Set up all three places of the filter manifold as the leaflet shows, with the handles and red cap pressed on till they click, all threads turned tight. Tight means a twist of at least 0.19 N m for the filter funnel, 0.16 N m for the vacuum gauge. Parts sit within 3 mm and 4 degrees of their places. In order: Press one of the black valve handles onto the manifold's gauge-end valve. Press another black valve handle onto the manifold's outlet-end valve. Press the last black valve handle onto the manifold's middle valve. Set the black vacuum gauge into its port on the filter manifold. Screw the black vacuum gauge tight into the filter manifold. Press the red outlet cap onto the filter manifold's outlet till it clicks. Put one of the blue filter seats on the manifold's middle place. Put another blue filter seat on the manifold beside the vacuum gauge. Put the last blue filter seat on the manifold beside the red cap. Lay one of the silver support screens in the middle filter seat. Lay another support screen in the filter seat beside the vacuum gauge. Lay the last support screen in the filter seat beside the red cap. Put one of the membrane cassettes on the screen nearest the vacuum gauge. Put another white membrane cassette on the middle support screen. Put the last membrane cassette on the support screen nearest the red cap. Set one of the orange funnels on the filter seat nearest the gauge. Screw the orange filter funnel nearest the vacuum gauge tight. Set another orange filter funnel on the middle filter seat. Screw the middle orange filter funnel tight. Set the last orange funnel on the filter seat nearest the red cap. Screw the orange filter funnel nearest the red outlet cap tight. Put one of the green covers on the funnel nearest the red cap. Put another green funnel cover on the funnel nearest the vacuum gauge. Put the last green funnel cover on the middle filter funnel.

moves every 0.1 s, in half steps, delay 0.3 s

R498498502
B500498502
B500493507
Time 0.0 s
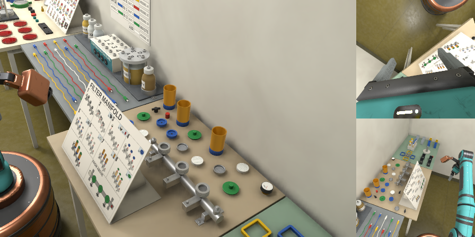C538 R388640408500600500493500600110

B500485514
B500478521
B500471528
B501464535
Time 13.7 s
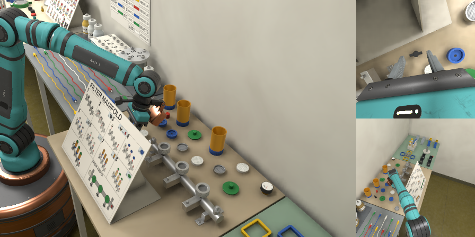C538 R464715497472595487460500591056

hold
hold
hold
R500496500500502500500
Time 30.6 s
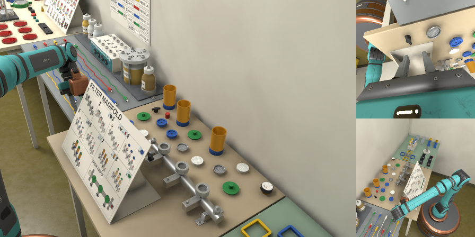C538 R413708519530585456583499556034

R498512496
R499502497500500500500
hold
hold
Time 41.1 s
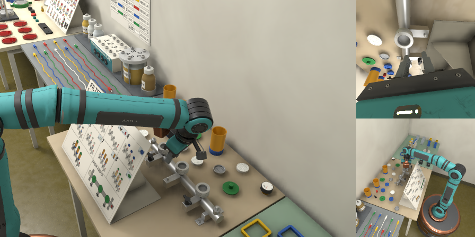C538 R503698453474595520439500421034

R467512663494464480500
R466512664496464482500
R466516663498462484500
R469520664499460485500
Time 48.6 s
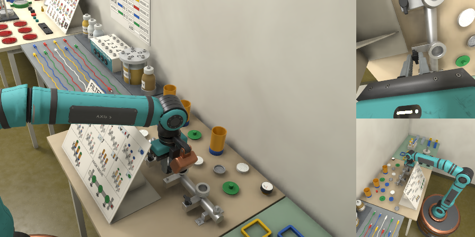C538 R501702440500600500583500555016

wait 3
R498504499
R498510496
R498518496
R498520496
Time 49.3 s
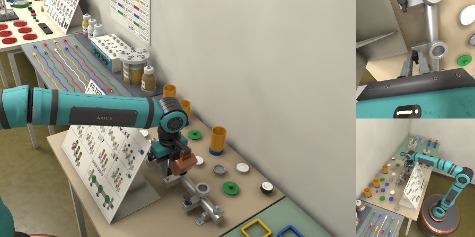C538 R501703440500600500584500555016

R498518499
R498514499
R498518499
R498526499
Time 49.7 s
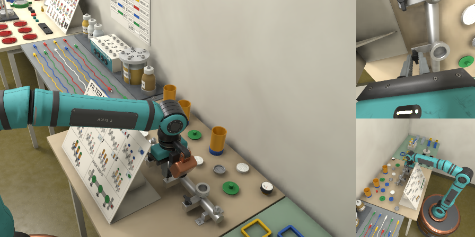C538 R501706440500600500584500555016

R497534498
R497532498
R497530498
hold
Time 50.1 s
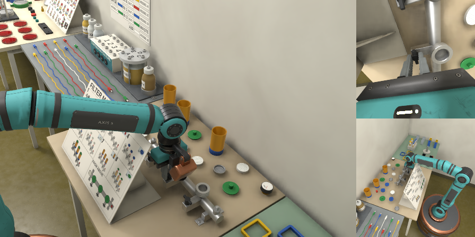C538 R501710440500600500584500555016

hold
hold
R497516498
R497504498
R497502498
R497500498501500503514
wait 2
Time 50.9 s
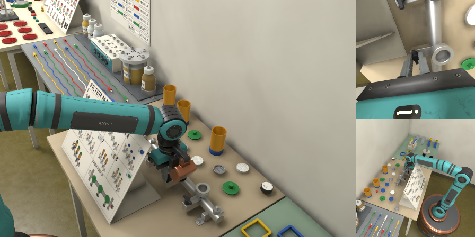C538 R501710440501600500584499555016

hold
R498492499
R498484499
R498468499
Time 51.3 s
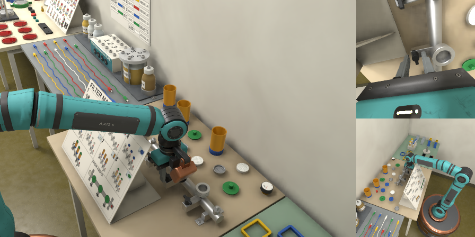C538 R501711440499600500584500555030

R506440499498498499500
R517414499498494496500
R546404499493480493500
R576412498488466489500
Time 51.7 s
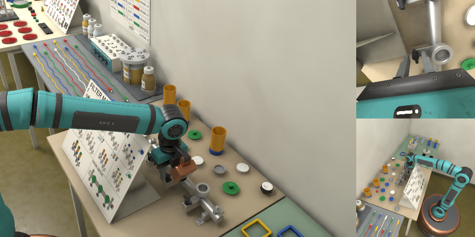C538 R501709440499600500584500555030

R612438498481444482500
R636466499477426474527
R650494498476410467500
R653514499479402460500
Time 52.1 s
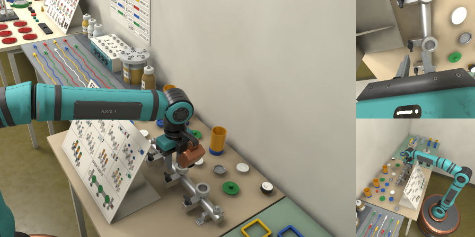C538 R510693440504600496576500565030

R654528499485398458500
R650536499491396456500
R643540498497402459500
R633538497502410464500
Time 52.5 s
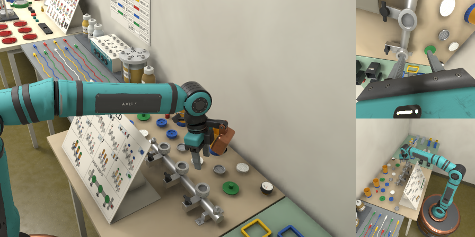C538 R532691440523597490541499591057

R628538496505416472500
R634540496505418483500
R637546496505422491500
R625556497504434495500
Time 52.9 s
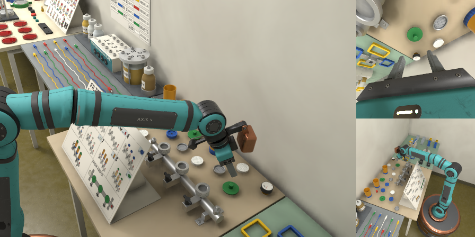C538 R557698440545589508484499599057

R600556498502452497500
R564550499502470497500
R533536501
R511520499501494499500
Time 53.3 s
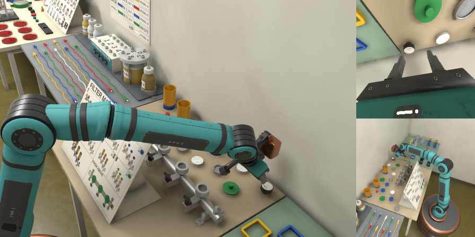C538 R581707440541586532439499579057

hold
hold
hold
hold
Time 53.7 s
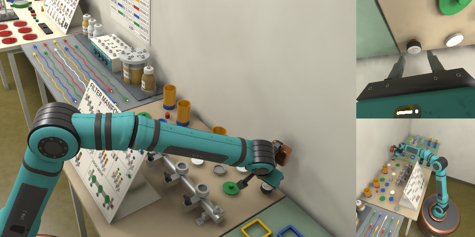C538 R588714440538585536432500573057

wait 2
R499512499
R500528500
R500540500
R500538500
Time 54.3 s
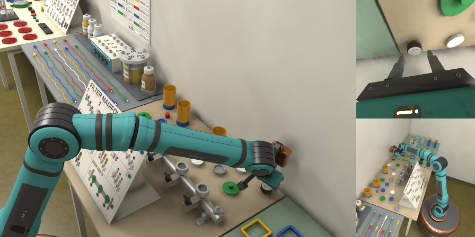C538 R588714440538585536432500573057

R499528499
R499518499
hold
hold
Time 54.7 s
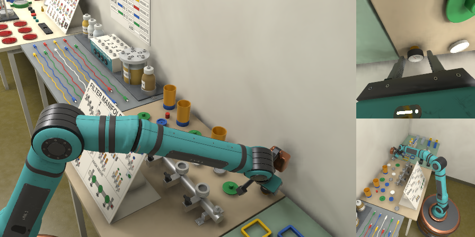C538 R588720440538585536432500573057

hold
R499496499500500500480
hold
hold
hold
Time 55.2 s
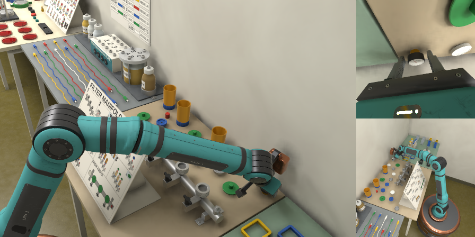C538 R588722440538585536432500573057

hold
R497498497500500500496
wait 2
R497484500
R493472502500498500500
R473452511500490500500
R448442523501480499500
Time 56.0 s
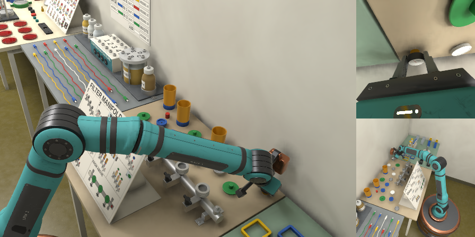C538 R588722440538585536432500573041

R413440538501460499500
R383448552500444500500
R365456561500426500500
R356462567501416502500
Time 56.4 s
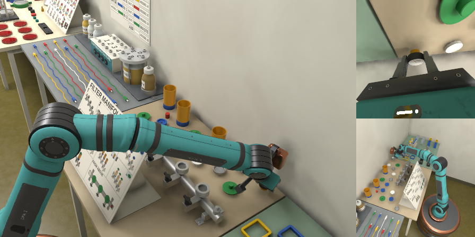C538 R585717442537585538428500570041

R352464568501406502500
R352466567501400502500
R352466567501396502500
R353466568502394502500
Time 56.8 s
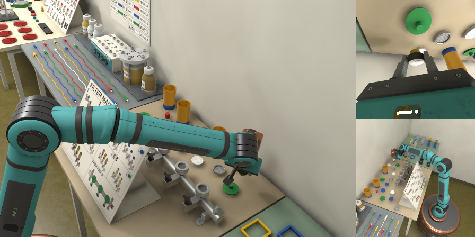C538 R564709451521585548408501538041

R351466567502394504500
R352466568502396502500
R352466567501398503500
R351464567501402503500
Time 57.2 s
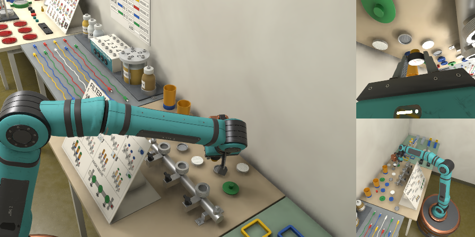C538 R540704463491585551402501480041

R352466566500408503500
R354470565499416501500
R369482559500430503500
R390496550499444503500
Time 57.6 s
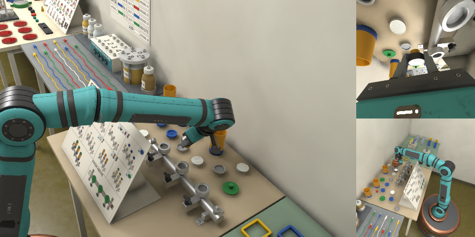C538 R515699475463585537430501429041

R425512534501464502500
R456522520500480500500
R479518506
R490508503
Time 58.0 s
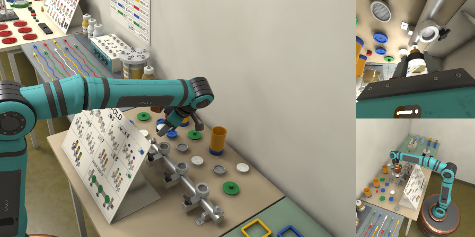C538 R493696485450585518466500406041

hold
hold
hold
hold
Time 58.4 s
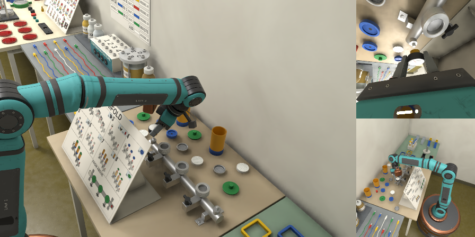C538 R488699487449585513475500403041

hold
R496504499
R494512500
R494518500
R496520499
R498518499
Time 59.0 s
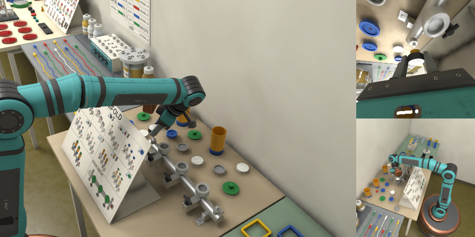C538 R487700488449585513475500403041

R499514498
R499512498
R498508499
R498506499
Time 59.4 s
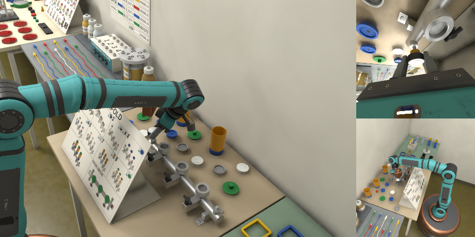C538 R487703488449585513475500403041

hold
hold
hold
R496502499500500500511
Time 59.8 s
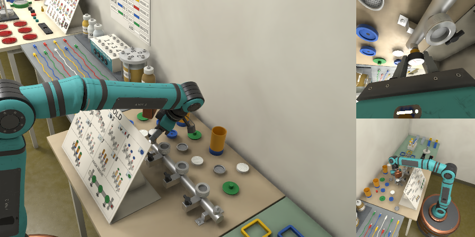C538 R487705488449585513475500403041

hold
hold
R498496499
R498496499501494496500
R498496499498466469500
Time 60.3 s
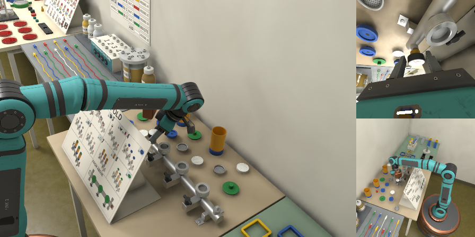C538 R487705488449585513475500403052

R498496499497432439500
R498494498501408416500
R498492498508404413500
R500492498509428436500
R500492498507460465486
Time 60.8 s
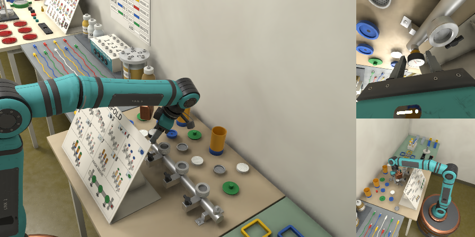C538 R487706488460592505491502400052

R502496501502486486500
hold
hold
R499498502501508498496
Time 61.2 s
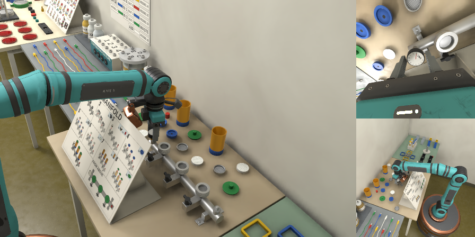C538 R487705487498600500535500406041

R499498502501546498500
R499498502501588498500
R498498499501620498500
R498498500500634498500
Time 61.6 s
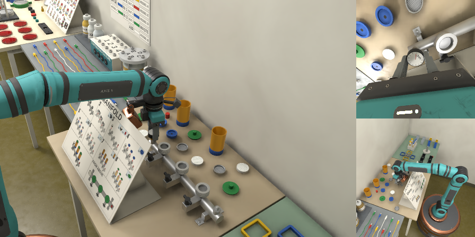C538 R487705487500600500534500406041

R498498500500638500500
R498498498500638500500
R499498498500636500500
R498498497500636500500
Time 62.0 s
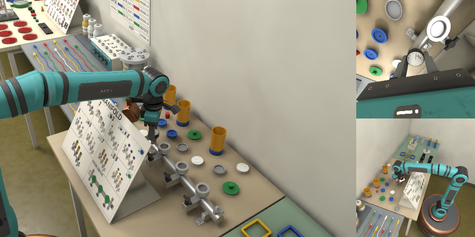C538 R487705488500600500478500402041

R497498497500638500500
R498498496500638500500
R495498496500638500500
R495498495500638500500
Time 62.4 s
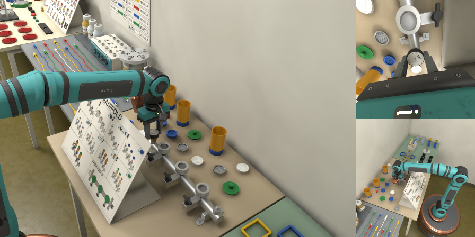C538 R487705488500600500414500448041

R494498496498638500500
R495498495498638501500
R493498495498636501500
R492498496498636501500
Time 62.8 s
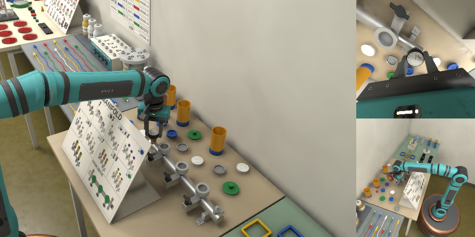C538 R488705488500600501404500527041

R493498496499638502500
R492498498499638502500
R492498498499638502500
R492498499500636502500
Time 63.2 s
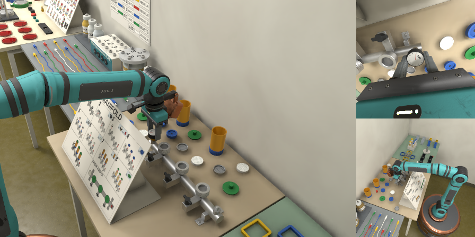C538 R488705488501600500462500592041

R492498499500636502500
R492498501501638502500
R491498500501638502500
R493498501501638502500
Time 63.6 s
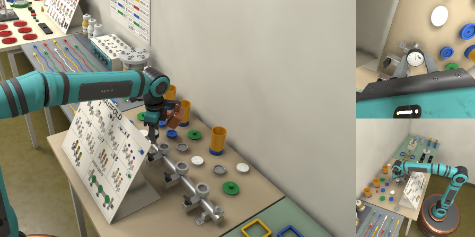C538 R488705487501600500540500591041

R493498502502636501500
R493498501502636501500
R493498502502636500500
R494498502502638500500
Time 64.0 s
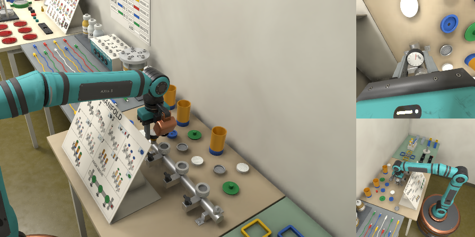C538 R488705487501600499594499534041

R494498503502618500500
R494498502503576501500
R497498502503534501511
hold
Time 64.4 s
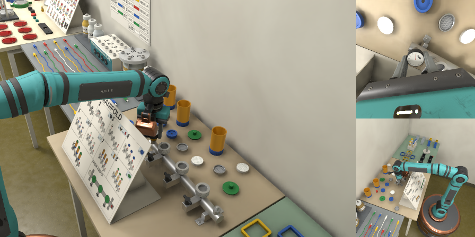C538 R487705487500600499590499456041

hold
R499496498
R499496498500480500500
R497496500500438500500
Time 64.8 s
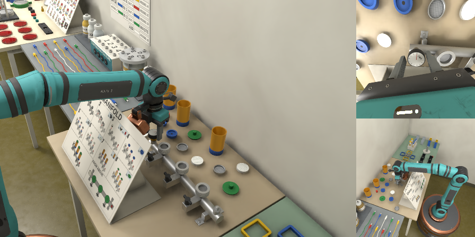C538 R487705488500600500577500436052

R497496500500398500500
R496498498500372500500
R497498497500364500500
R498498498500364500500
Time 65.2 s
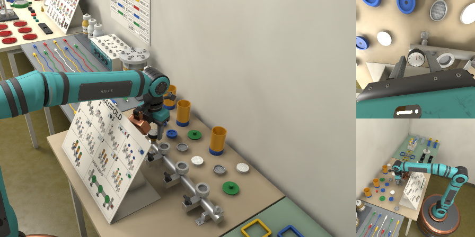C538 R487705488500600500588500453052

R498496498500364500500
R498496500500364500500
R498496499501362498500
R498498499501362498500
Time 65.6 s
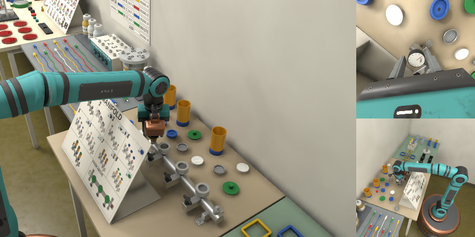C538 R487705488500600500596501529052

R499498499501362499500
R496498498500364500500
R497498499500364500500
R498496498500362500500
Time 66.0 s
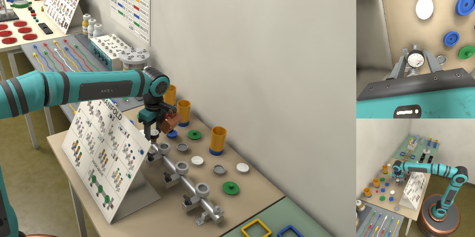C538 R487705488500600500554500584052

R498496498500362500500
R499496498502362500500
R498498499502364501500
R498498499500364500500
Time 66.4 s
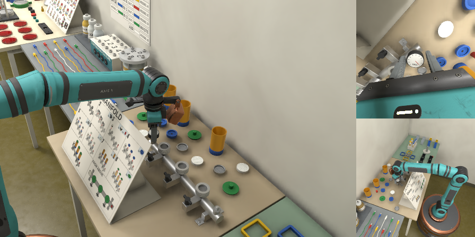C538 R487705488500600500467500594052

R499498499500364500500
R497498499500362500500
R497496499500362500500
R498496498500362500500
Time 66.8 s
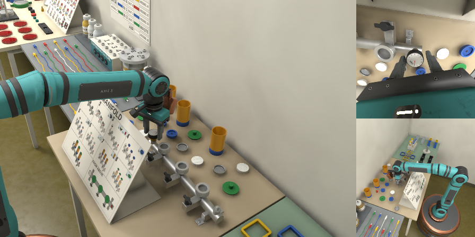C538 R487705488500600500414500550052

R498496498500364500500
R499498498499364502500
R498498499499364502500
R498498499500362500500
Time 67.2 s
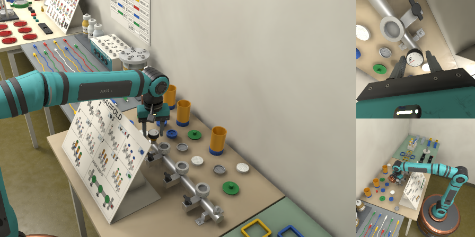C538 R487705488500600500404500472052

R497498500500362500500
R497498499500362500500
R498498499500366500500
R498496498500400500500
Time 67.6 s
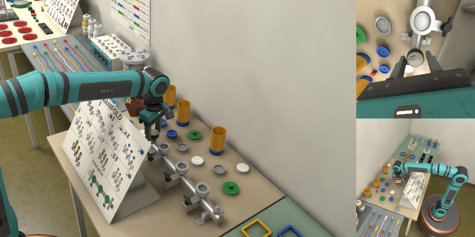C538 R487705488500600500454500411052

R498496498500444500500
hold
R498498499500494500500
hold
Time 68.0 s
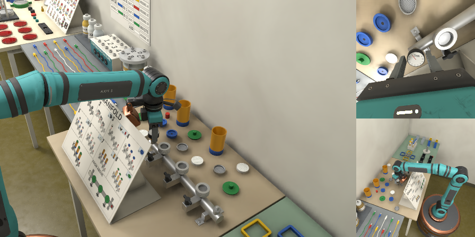C538 R487705488500600500532500405052

hold
hold
R498498499500500500486
hold
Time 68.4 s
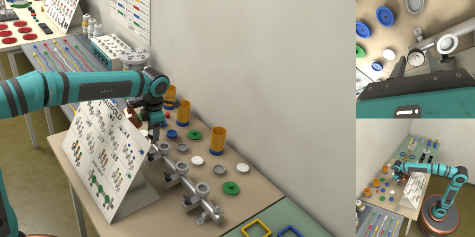C538 R487705488500600500537500407052

hold
hold
R497496501500518500500
R497498501500558500496
R498498499500600500500
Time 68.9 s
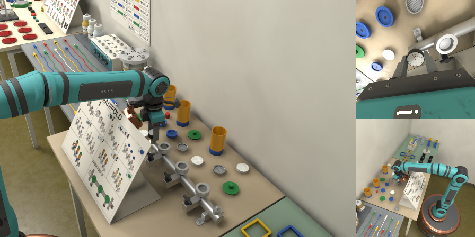C538 R487705487500600500537500407041

R498498499500626500500
R496498500500636500500
R496498500500636500500
R498498499500636500500
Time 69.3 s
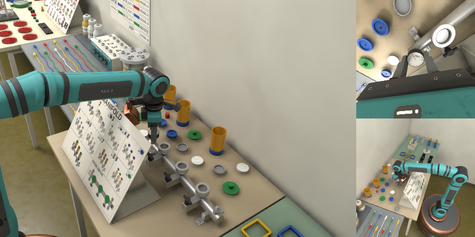C538 R487705488500600500501500400041

R497498499500636500500
R496498498500638500500
R497498497500638500500
R495498497500638500500
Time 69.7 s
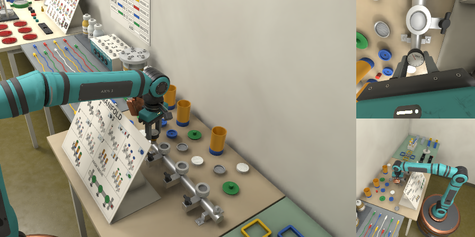C538 R487705488500600500422500437041

R495498496500638500500
R494498498500638500500
R494498497500636500500
R495498498498636501500
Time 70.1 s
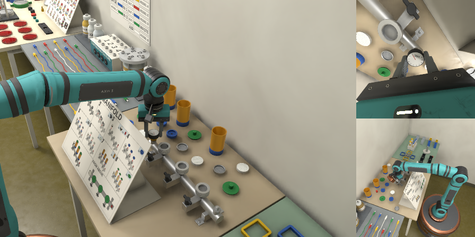C538 R488705488500600500401500513041

R493498497498636501500
R493498498499638501500
R494498498499638502500
R492498498499638502500
